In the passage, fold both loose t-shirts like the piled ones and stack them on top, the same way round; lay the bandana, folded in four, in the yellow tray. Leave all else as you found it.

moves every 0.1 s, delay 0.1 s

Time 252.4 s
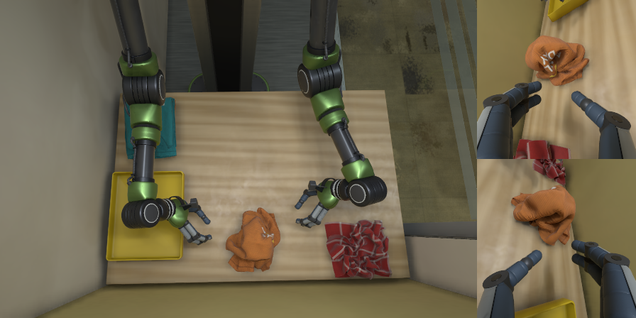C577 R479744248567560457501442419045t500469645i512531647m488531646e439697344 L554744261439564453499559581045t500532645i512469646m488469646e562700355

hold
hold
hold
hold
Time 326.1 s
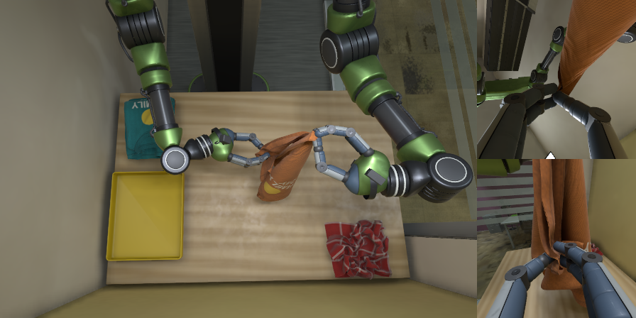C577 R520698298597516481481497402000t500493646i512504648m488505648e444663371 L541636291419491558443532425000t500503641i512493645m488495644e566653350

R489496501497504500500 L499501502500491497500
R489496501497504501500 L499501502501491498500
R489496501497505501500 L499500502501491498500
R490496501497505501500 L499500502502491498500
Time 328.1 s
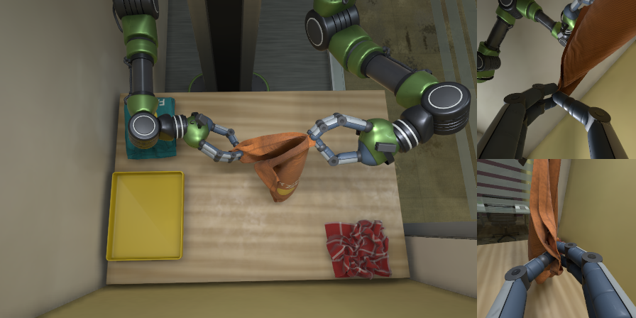C577 R502688296587518454459475412000t500493646i512504648m488505648e438666392 L540637291400502507495551414000t500503641i512493645m488495644e561662372

R490494500495504503500 L500501501504491498500
R490493499495503503500 L500501501504491498500
R491493499495503503500 L500501502504491498500
R491493499495504503500 L499501502504490498500
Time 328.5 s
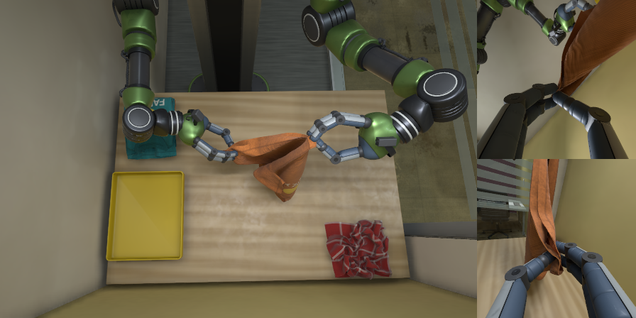C577 R499685296584519449456468416000t500493646i512504648m488505648e438666395 L540637291400505496506555417000t500503641i512493645m488495644e559663376

R491494499495504504500 L499501501504490499500
R490494499495504504500 L499502501504490499500m500511495
R491493498495503504500 L500501501504490499500
R491492498495503504500 L500502501504490499500
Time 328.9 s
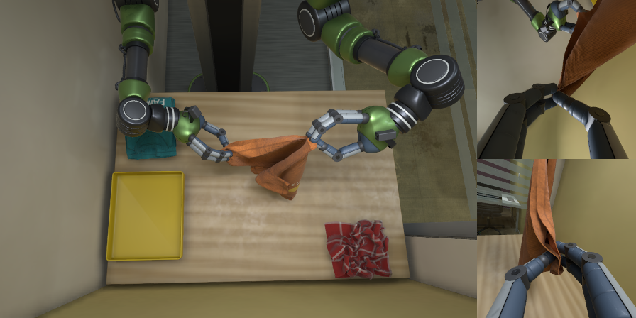C577 R495682295580519444454460421000t500493646i512504647m488505648e438666398 L540638291402508482519560422000t500503641i512493645m488495644e556665381

R491492498495503504500 L500501501504490500500
R491493499495504504500 L499502501504491500500
R492493499495504504500 L499501501505491500500
R492492498495504505500 L499502501505490501500
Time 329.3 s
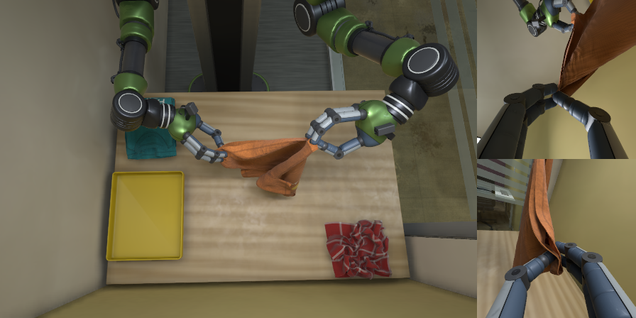C577 R492680294577520439453453425000t500493646i512504647m488505648e438666401 L540638290405509471528564428000t500503641i512493645m488495644e554665385

R492492498496503505500 L500501501504491501500
R494495499497502503500 L500501501503494501500
hold
hold
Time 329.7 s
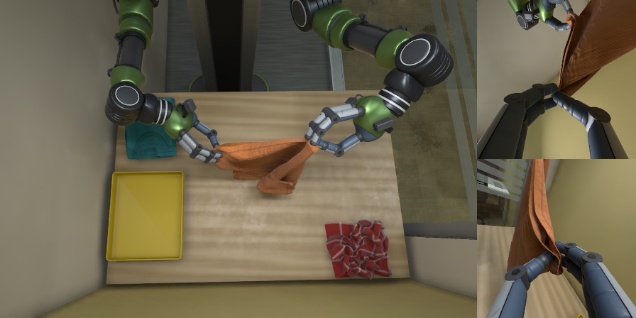C577 R490677293574520436453448429000t500493646i512504647m488505648e438666402 L540638290407510464533567434000t500503641i512493645m488495644e553666388

hold
hold
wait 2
R497498500498501502500 L499501501501496501500
R495495499497502504500 L499502501503493501500
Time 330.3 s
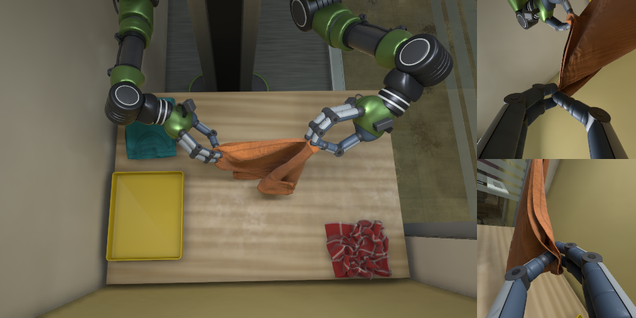C577 R490677293574520436453447429000t500493646i512504647m488505648e438666402 L540638290408509463534568435000t500503641i512493645m488495644e552666388

R493492498496503505500 L499502501505491502500
R493491498495503505500 L499501501505491502500
R493492498495503505500 L499501501506491503500
R493492498495503505500 L500501500506491503500
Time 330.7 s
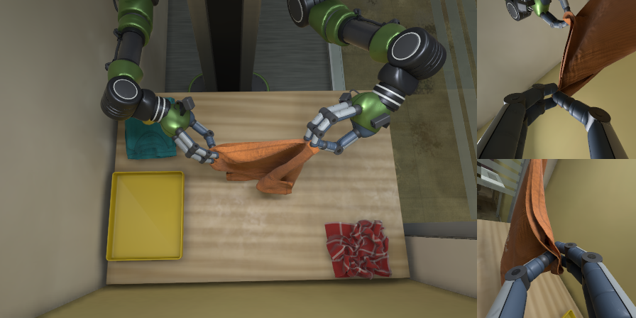C577 R487674292570521432454441434000t500493646i512504647m488505648e438666403 L540639290412510453539572443000t500503641i512493645m488495644e550666392

R493492498496504505500 L500502500506492503500
R494491498496504505500 L500502500506492503500
R495491499496503506500 L499502500506493504500
R495491499496503506500 L499501500506493504500
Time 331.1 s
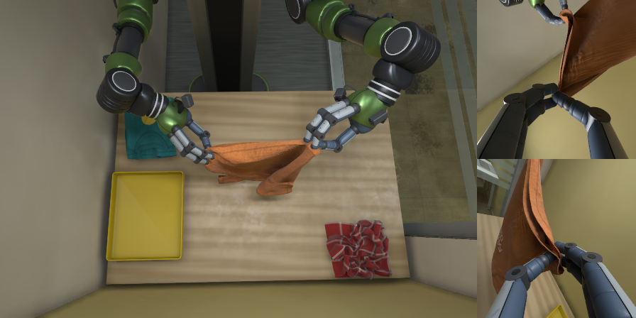C577 R485671291566522428455434439000t500493646i512504647m488505648e438666404 L540639289417510445541578453000t500503641i512493645m488496644e549666394

R495491499496503506500 L499501501507493504500
R495491499496503505500 L500501501507493504500
R495491499496503505500 L500502501507493504500
R496491499496503506500 L500501500507493504500
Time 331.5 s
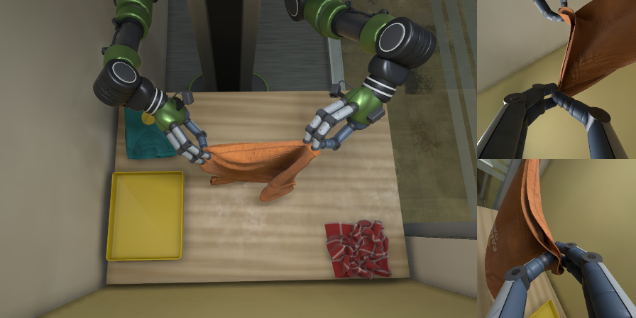C577 R483668290562523425458429443000t500493646i512504647m488505648e438666405 L540639289421511440540583462000t500503641i512493645m488496644e549666395

R496491499496503506500 L499501500507492504500
R496491498496503507500 L499501500507492504500
R495490498496503507500 L499501500507492504500
R496490499496503507500 L500501500507492504500
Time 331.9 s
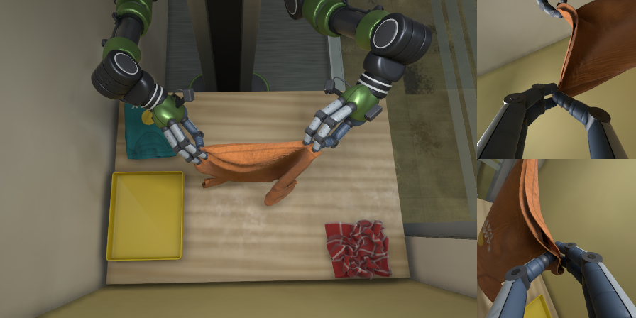C577 R482664289557524422462423448000t500493646i512504647m488505648e438665405 L540640289427512433539588473000t500503641i512493645m488496644e548666396

R496490499496503507500 L500501500507492504500
R496491499496503507500 L500501500506492504500
R496490499496503507500 L500501500506492504500
R496490499496503507500 L499501501506492504500
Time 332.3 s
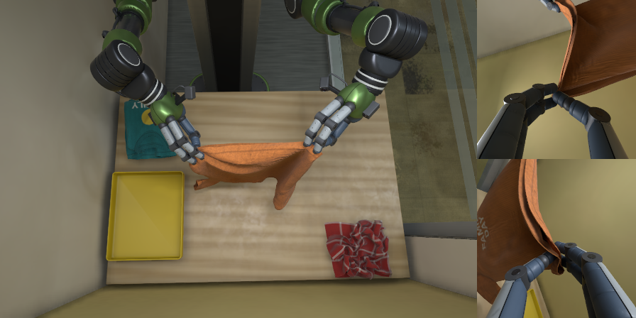C577 R480661288552525418467418454000t500493646i512504647m488505648e437666405 L540640288433515427537592485000t500503641i512493645m488496644e548666397

R497489499496503507500 L499501500506491504500
R497489499496503508500 L500501500506491504500
R497489499496503508500 L500501500506491504500
R497489499496503508500 L500501500506491504500
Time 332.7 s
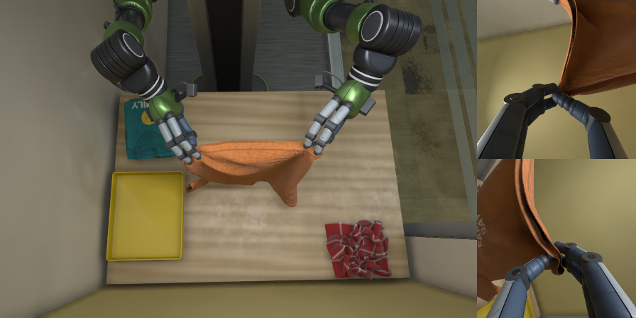C577 R479656288547526415473413459000t500493646i512503647m488505648e437666404 L540640288440517422533594496000t500503641i512493645m488496644e548666398

R497489499496503508500 L500501500506490504500
R497489498497503508500 L499501500506490505500
R497489499497502509500 L500501500505490505500
R497489499497502509500 L500501500505490504500
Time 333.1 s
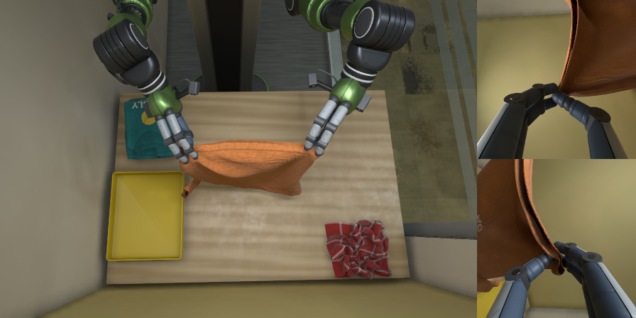C577 R477652287541526413481409464000t500493646i512503647m488505648e437666402 L541640287449520416527596506000t500503641i512493645m488496644e548666398

R498489499496503509500 L500501500505490504500
R498488499496503509500 L499500500505489504500
R498488499497503509500 L499500500505489505500
R498488499497503509500 L500501500504489505500
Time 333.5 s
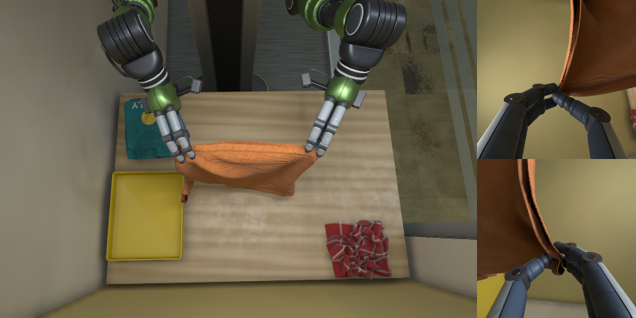C577 R476647286535527410492405469000t500493646i512503647m488505648e437666398 L541640287461523411520597517000t500503641i512493645m488496644e548666398

R498488499497503509500 L500501500504489505500
R498488499497503509500 L500501500504489504500
R499488499498503509500 L500500500504490504500
R499490499498503508500 L500501500503491504500
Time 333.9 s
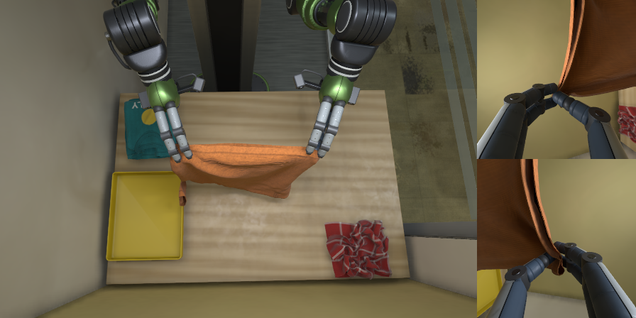C577 R476643286529527408500404472000t500493646i512503647m488505648e438666395 L541640286471526408512597523000t500503641i512493645m488496644e548666398

R500492499498502506500 L500501500502493503500
R500495500499501504500 L499501500502495502500
L499500500501497501500
R499499501500500501500
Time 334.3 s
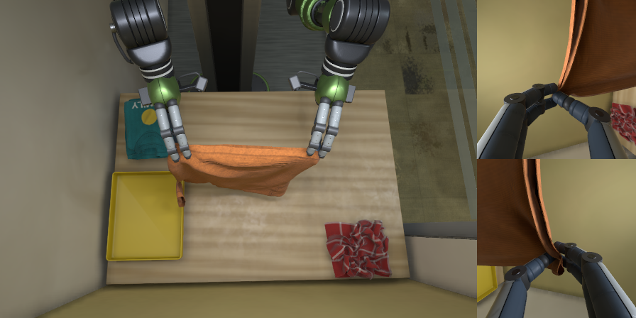C577 R475640285525528407506404473000t500494646i512503647m488505648e439666392 L541640286478528406507596527000t500503641i512493645m488496644e549666398

L500501501
hold
hold
hold
hold
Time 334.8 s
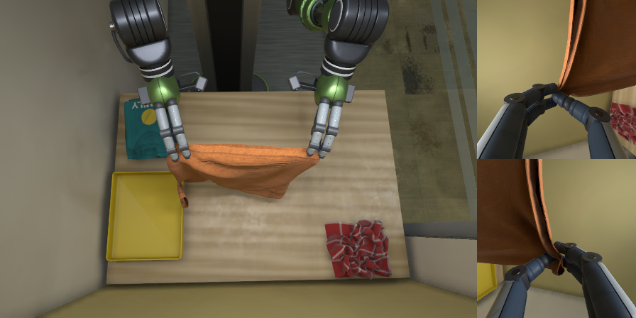C577 R475640285525528407507404473000t500494646i512503647m488505648e439666391 L541640286478528406507596527000t500503641i512493645m488496644e549666397

hold
hold
hold
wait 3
B498500500
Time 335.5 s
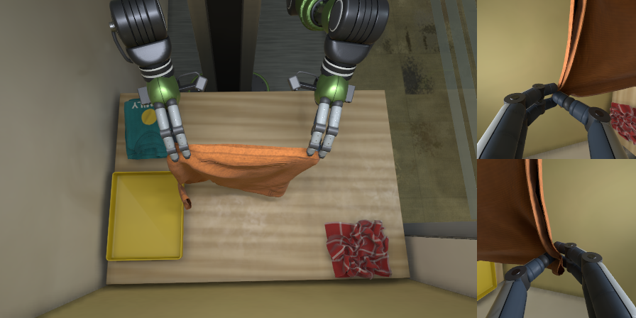C577 R475640285525528407507404473000t500494646i512503647m488505648e439666391 L541640286478528406507596527000t500503641i512493645m488496644e549666397

B489502500
B475504499
B461506499
B450507499
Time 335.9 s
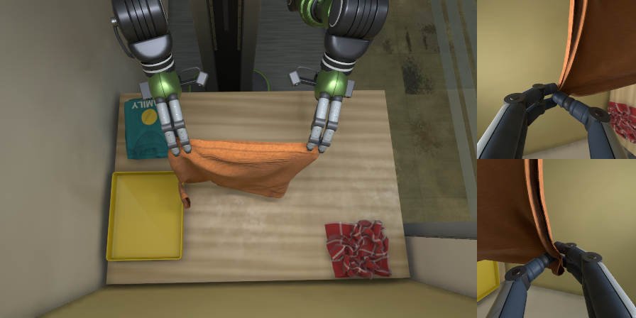C577 R476641290525528407507404473000t500494646i512503647m488505648e440666396 L542641291478528407507596527000t500503641i512493645m488496644e549666402

B445508499
B445508499
B451507499
B461506499
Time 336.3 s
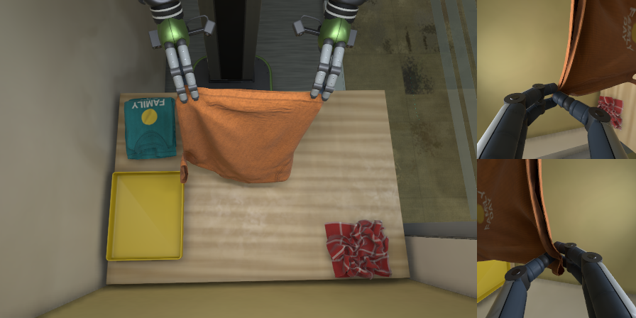C577 R479640320524527407507404474000t500494646i512503647m488505648e443666425 L545640321478527406507596526000t500503641i512493645m488496644e553666430

B475504500
B490502500
B498507500
B498518500
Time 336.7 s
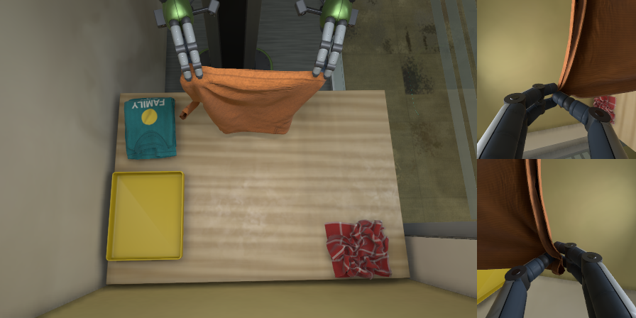C577 R480640326524527407507404474000t500494646i512503647m488505648e444666432 L546640327478527406507596526000t500503641i512493645m488496644e554666437

B495531500
B492542500
B490550500
B489555500
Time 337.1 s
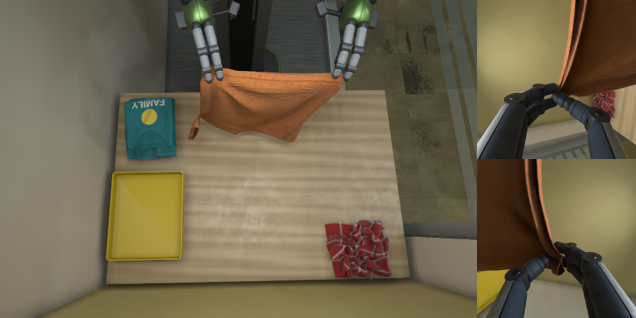C577 R494640327525528407506404473000t500494646i512503647m488505648e456666433 L560640328478528407507596527000t500503641i512493645m488496644e566666439

B489557499
B490556499
B491551500
B493543500
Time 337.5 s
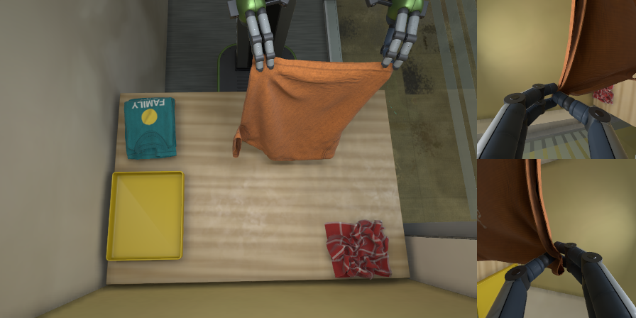C577 R519640333524528407507404473000t500494646i512503647m488505648e481666439 L585640333477528407507596527000t500503641i512493645m488496644e590666444

B494533500
B496522500
B498510500
hold
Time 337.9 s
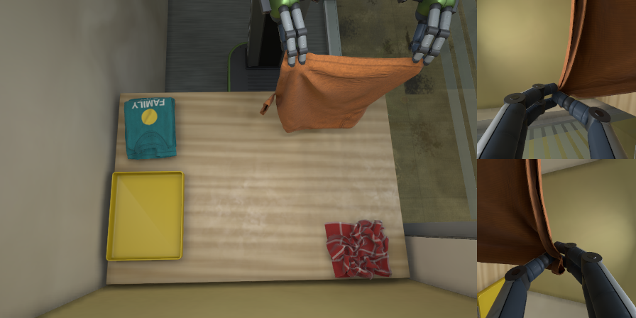C577 R533640335524528407507404473000t500494646i512503647m488505648e496666442 L599640336477527407506596527000t500503641i512493645m488496644e606666447

hold
hold
hold
hold
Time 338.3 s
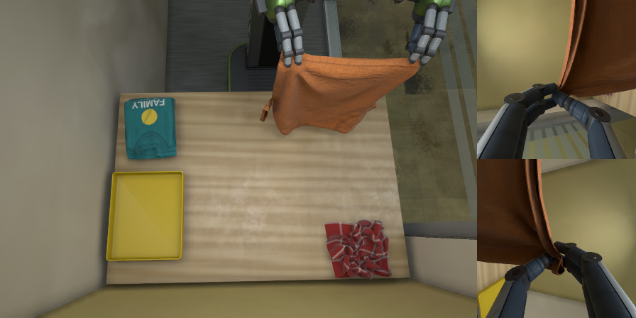C577 R531640335524528407506404473000t500494646i512503647m488505648e496666442 L597640335478528407507596527000t500503641i512493645m488496644e606666447

hold
hold
hold
hold
